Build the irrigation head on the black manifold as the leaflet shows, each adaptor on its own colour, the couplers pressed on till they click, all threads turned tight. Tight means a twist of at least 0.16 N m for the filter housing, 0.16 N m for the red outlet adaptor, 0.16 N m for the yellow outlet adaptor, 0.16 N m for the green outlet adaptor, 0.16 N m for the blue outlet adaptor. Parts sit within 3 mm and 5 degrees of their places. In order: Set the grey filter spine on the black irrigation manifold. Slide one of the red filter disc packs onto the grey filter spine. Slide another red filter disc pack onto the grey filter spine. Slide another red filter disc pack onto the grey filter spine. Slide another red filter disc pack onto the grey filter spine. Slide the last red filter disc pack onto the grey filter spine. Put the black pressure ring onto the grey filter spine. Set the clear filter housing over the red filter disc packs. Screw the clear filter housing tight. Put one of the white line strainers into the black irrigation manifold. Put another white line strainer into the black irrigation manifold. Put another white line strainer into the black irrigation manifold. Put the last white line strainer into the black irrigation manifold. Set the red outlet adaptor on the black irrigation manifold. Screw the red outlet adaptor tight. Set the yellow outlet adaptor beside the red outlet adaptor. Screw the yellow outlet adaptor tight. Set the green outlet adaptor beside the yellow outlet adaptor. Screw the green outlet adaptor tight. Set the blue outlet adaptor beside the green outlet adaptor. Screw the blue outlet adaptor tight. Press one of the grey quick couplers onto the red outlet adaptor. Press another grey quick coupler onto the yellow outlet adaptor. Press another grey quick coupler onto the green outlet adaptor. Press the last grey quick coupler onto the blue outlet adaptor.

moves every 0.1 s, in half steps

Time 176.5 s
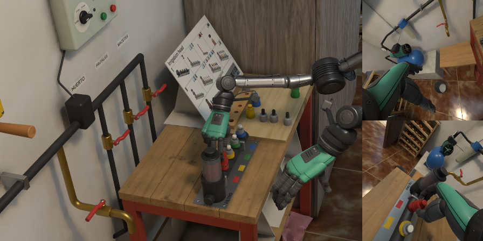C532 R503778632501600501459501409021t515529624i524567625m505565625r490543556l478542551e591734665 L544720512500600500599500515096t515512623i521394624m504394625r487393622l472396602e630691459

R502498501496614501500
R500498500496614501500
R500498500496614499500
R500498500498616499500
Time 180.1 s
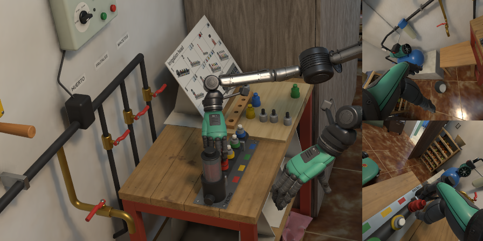C532 R503777632500600500502500400032t515523625i523570626m506570625r490540566l479539560e581720659 L543721512500600500599500515096t515512623i521394624m504394625r487393622l472396602e630690459

hold
R500500500500500500500
hold
hold
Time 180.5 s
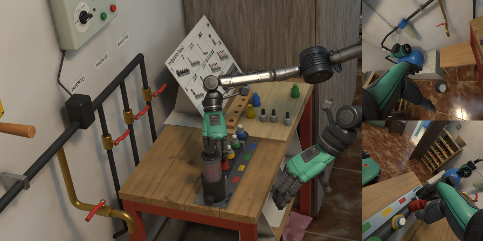C532 R503777632500600500502500400032t515523625i523570626m506570625r490540566l479539560e580720659 L544720512500600500599500515096t515512623i521394624m504394625r487393622l472396602e630690459

R501498498500504500500t500504500i500496500m500497500
R501498498500508500500t500506500i500493500m500495500
R502500501500512500500
R502500501500522500500t500501500i500498499m501495500
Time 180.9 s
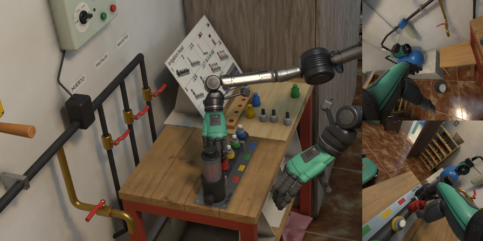C532 R503777631500600500496500400025t514526625i524567626m506566625r490540566l479539560e582722660 L544720512500600500599500515096t515512623i521394624m504394625r487393622l472396602e630690459

R499500502498552499500m501495500
R499500502496582499500t501506499i500494499m500498499
R503500503496602499500t502515496i499490498m499496497r500501498l500500498
R504498501498612499500t503523493i498487497m499492496r500500497l501500497
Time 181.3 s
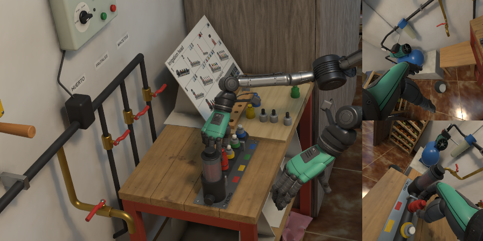C532 R503778632501600500440501420022t513528624i524566626m506564625r490541565l478539559e593733669 L544720512500600500599500515096t515512623i521394624m504394625r487393622l472396602e630690459

R504498499497616501500t504523493i498487496m500491496e562556515
R503498497497618501500i498486495r500500497l501501497
R501498496497618501500t506521494i498486496r500500497
R501498496498618499500t507521493m499491497l501500498
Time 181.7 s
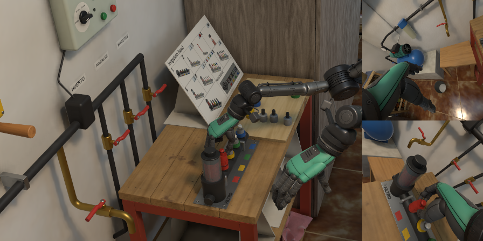C532 R503778632501600500400501491019t512529624i525565626m507563624r490540561l479540555e603743669 L544720512500600500599500515096t515512623i521394624m504394625r487393622l472396602e630691459

R501498496498618499500r500500497l500500498
R502498494498618499500e474506417
R500498494501618498500t507522493m500493497r500501497l500500498e449478434
R498498495501618498500e435458433
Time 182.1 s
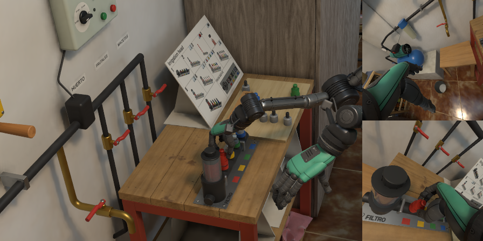C532 R504778632500600499420501560019t512529624i524565626m506562625r490540559l479540553e599745655 L544720512500600500599500515096t515512623i521394624m504394625r487393622l472396602e630691459

R498498495501618498500r500501498l500501498
R498498495499618497500
R498498495501586498500
R498498495501540498500t509522493r500501499l500501499
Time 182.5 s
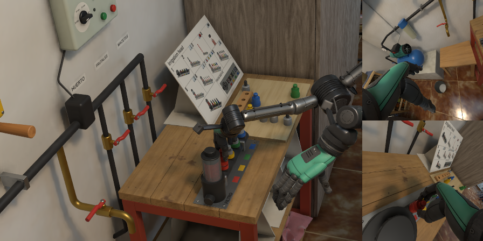C532 R504778631500600500487500599019t512529624i524564626m506562624r490541557l478541552e587735638 L544720512500600500599500515096t515512623i521394624m504394625r487393622l472396602e630691459

hold
hold
R500500500500500500500t510522493r499501499
hold
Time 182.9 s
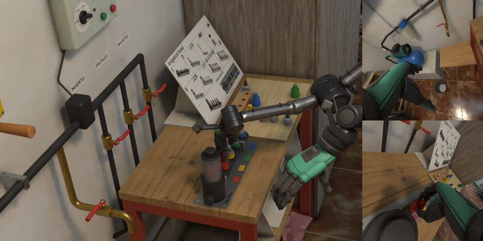C532 R504778631499600500488500599019t514529624i524564626m506561624r490542556l478542551e587734637 L544720512500600500599500515096t515512623i521394624m504394625r487393622l472396602e630691459

hold
hold
hold
R494498498501496498500t504512497i499493498m500497499
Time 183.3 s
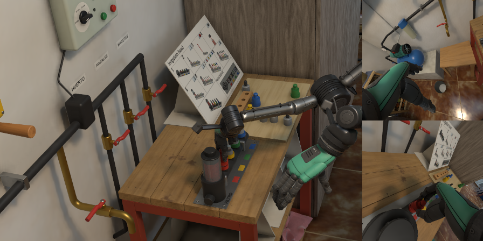C532 R504778631499600500488500599019t515528625i524565626m506561624r490543556l478542551e587734637 L544720512500600500599500515096t515512623i521394624m504394625r487393622l472396602e630691459

R493498495499492497500t499500500i500500501m500501500
R495498496498486499500t500499500i500501500
R494498498498476499500t500499500i500501500m500501500
R496498499496442499500t501498500i500501499m500501500
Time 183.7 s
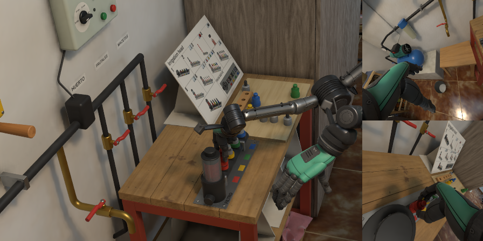C532 R504778631500600499479501598024t513526625i524567626m506564625r490543556l478542551e588735639 L544720512500600500599500515096t515512623i521394624m504394625r487393622l472396602e630691459

R496498499497404497500t501498500i500502500m500502500
R497498501497384497500t502496500i500505500m500506500r500499504l500499503e545534602
R497498501497382497500i499503500m501507500r500499503
R500500500499382496500t501499499i499502499r500498507l501498506
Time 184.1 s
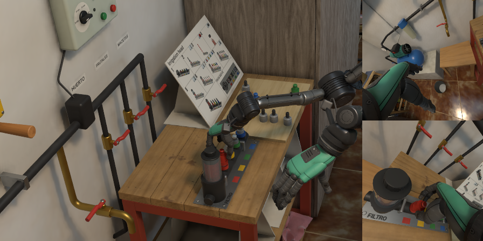C532 R503778631505600498413506549033t515522625i524571626m506571625r490542559l478541553e596742656 L544720512500600500599500515096t515512623i521394624m504394625r487393622l472396602e630691459

R500500500499382497500m501501500r500499504l501499504
R500498500500382500500t500501500l500500503
R499498502499382502500m500499500r500500502l500500502
R499498502499382502500
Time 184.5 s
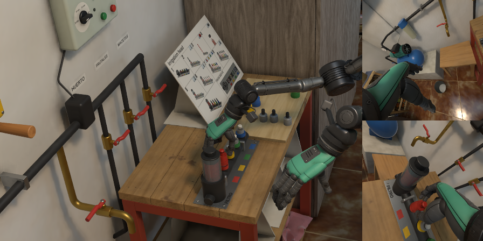C532 R503778631507600502403507478033t515523624i524571625m507571625r490541563l478540557e599739670 L544720512500600500599500515096t515512623i521394624m504394625r487393622l472396602e630691459

R499500504499384504500i500499500r500500502
R497498503498384506500r500500502l501500501
R497500501496386505500
R498498499495396502500l501500501
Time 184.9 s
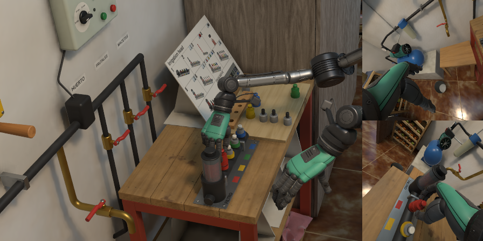C532 R503778631501600504459504409032t515523625i524570625m507571625r490540565l479539559e592731670 L544720512500600500599500515096t515512623i521394624m504394625r487393622l472396602e630691459

R500498500494410500500r500500501
R500498500496424501500
R502500501497454501500
R502498501
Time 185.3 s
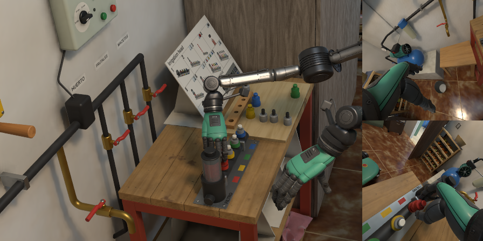C532 R503778631500600500502500400032t515523625i524570625m507571625r490540566l479539559e581720660 L543721512500600500599500515096t515512623i521394624m504394625r487393622l472396602e630691459

hold
R500498500
Rt500504500i500497500m500497500
R500500500500504500500t500506500i500492500m500492500
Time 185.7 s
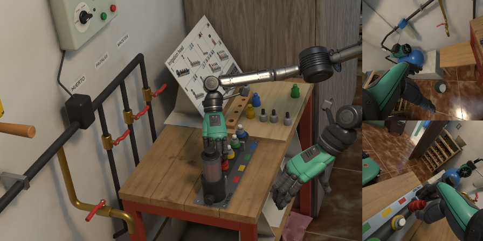C532 R503778631500600500502500400029t515525625i524568625m507569625r490540566l479539559e580720660 L544720512500600500599500515096t515512623i521394624m504394625r487393622l472396602e630691459

R500498500500508500500i500496500m500490500
R501498503500512500500t500501500i500501500m500495500
R499500502500524500500t500506498i500497499m500499499
R499500502498556499500t501514496i499492498m499496497r500500498l500500498
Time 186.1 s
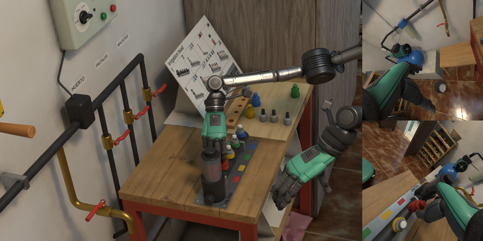C532 R503778631500600501487501401024t515527624i524567625m507565625r490540566l479539559e583723662 L544721512500600500599500515096t515512623i521394624m504394625r487393622l472396602e630691459

R501500503498586499500t502518495i499490498m499493497r500500497
R504498501496602499500l501500497
R503498499496608501500t503518495i498488497m500493498r500500497
R503498497496610501500t504520494i497487496m500492497r500500497l501500498
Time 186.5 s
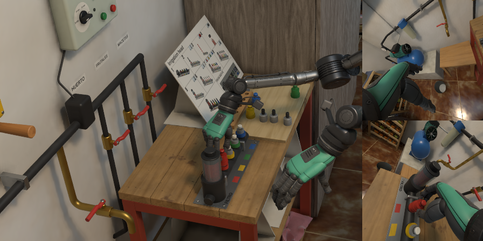C532 R503778632500600500424500435021t513529624i525566626m506564625r490540562l479539556e597735673 L544720512500600500599500515096t515512623i521394624m504394625r487393622l472396602e630691459

R503498497498610499500l500500498
R501498496498612499500r500500497l500500498
R501498496498616499500t506520493l500500498
R501498496498618499500r500501497l500501498
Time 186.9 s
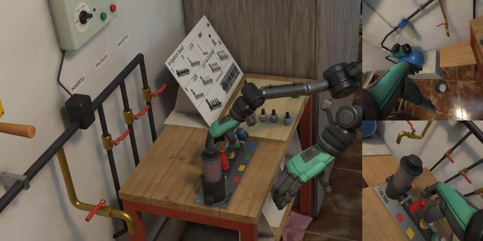C532 R503778632500600499400500510021t513529624i523566625m506564625r490540559l479540554e603742670 L544720512500600500599500515096t515512623i521394624m504394625r487393622l472396602e630691459

R499500496499618497500
R499500496499618497500e458496409
R500500494501618498500r500501498l500501498e443470414
R499500496501620498500
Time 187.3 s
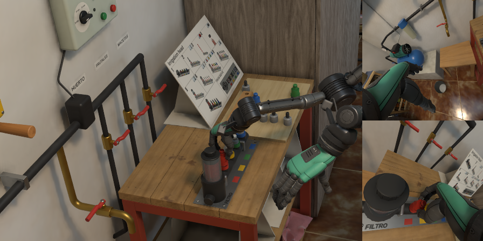C532 R504778632499600499441500580021t513528624i523566625m506563624r490541557l478541552e596742653 L544720512500600500599500515096t515512623i521394624m504394625r487393622l472396602e630691459

R497500497499620497500
R499500496499590496500t507522494r500501499
R500498494501544496500
hold
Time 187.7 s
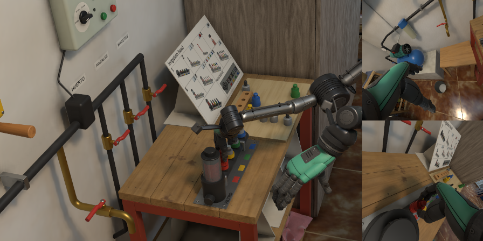C532 R504778631499600500488500599021t513529624i523566625m506563625r490542556l478541551e586733637 L544721512500600500599500515096t515512623i521394624m504394625r487393622l472396602e630690459

hold
R500500500500500500500
hold
Rt508521493r499501500
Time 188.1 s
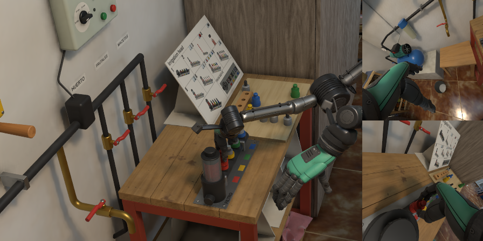C532 R504778631499600500488500599021t513528624i523566625m506563624r490542556l478541551e586733637 L544720512500600500599500515096t515512623i521394624m504394625r487393622l472396602e630690459

hold
hold
R499498497499496497500t504512497i499493499m500496499
R497498497499492497500t500501500i500499500m500499500
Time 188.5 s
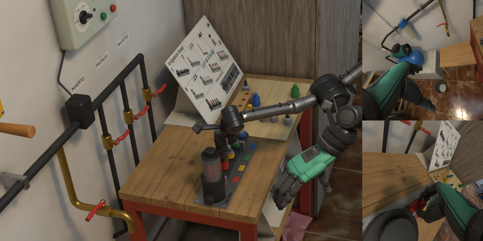C532 R504778631499600500487500599022t514528624i523566626m506563625r490543556l478541551e587734638 L544720512500600500599500515096t515512623i521394624m504394625r487393622l472396602e630690459

R497500497499486497500t499499500i500501500m500501500r501500500
R499500497499476497500t500499500m500502500
R498500499497442497500t500499500i500502500m500503500
R497500501495404496500t501498500i500502500m500503500
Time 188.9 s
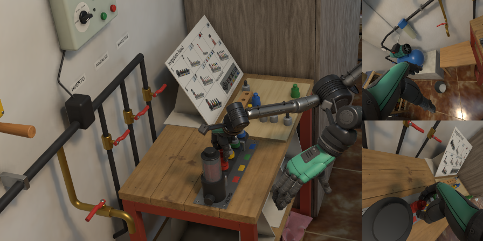C532 R503778631501600498459502591027t513526625i523568626m506566625r491543556l478541551e589737642 L544721512500600500599500515096t515512623i521394624m504394625r487393622l472396602e630690459

R497500501496384494500t501496500i500503500m500503500e543530602
R499498502498382495500i500501500
R500498500499382496500m500502500r499499502l500499501
R501498498499382497500t501500500r500497504l501497503
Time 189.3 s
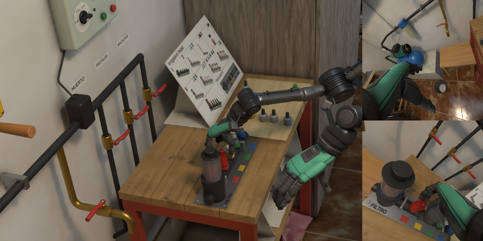C532 R503778631507600499405507530032t514522625i523570626m506569625r490542557l478541551e597741661 L544720512500600500599500515096t515512623i521394624m504394625r487393622l472396602e630690459

R498498499501382498500r500498506l500498505
R498498499500382500500i500501500m501501500r500500504
R499498502499382502500r500500503l500500502
R499498502499382504500r500500502l501500502
